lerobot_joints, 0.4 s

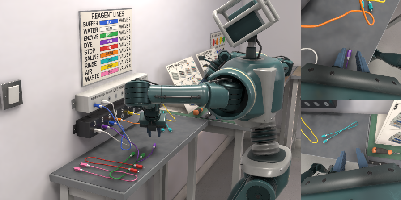R joints 103 108 -94 130 90 -64 3, 368 -396 1039, 54 19 -82, 34 -94 0, 30. L joints 96 41 -115 117 79 -36 9, 415 39 916, 17 -52 -83, -95 -32 0, 30. Torso joints 406. Base. Camera -285 1499 1516, 43 -86 -26, -90 -45 1
{"right_j1.pos": 102.6, "right_j2.pos": 108.1, "right_j3.pos": -93.7, "right_j4.pos": 130.3, "right_j5.pos": 90.4, "right_j6.pos": -64.0, "right_j7.pos": 3.1, "right_grip.pos": 27, "left_j1.pos": 95.7, "left_j2.pos": 40.5, "left_j3.pos": -114.8, "left_j4.pos": 117.4, "left_j5.pos": 78.7, "left_j6.pos": -36.0, "left_j7.pos": 9.2, "left_grip.pos": 27, "t1.pos": 406.3, "forward.pos": 0.0, "left.pos": 0.0, "turn_left.pos": 0.0}

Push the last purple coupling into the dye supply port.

{"right_j1.pos": 102.6, "right_j2.pos": 108.2, "right_j3.pos": -93.7, "right_j4.pos": 130.3, "right_j5.pos": 90.4, "right_j6.pos": -64.0, "right_j7.pos": 3.1, "right_grip.pos": 27, "left_j1.pos": 91.3, "left_j2.pos": 39.6, "left_j3.pos": -116.1, "left_j4.pos": 114.9, "left_j5.pos": 75.0, "left_j6.pos": -33.5, "left_j7.pos": 8.4, "left_grip.pos": 27, "t1.pos": 406.3, "forward.pos": 0.0, "left.pos": 0.0, "turn_left.pos": 0.0}
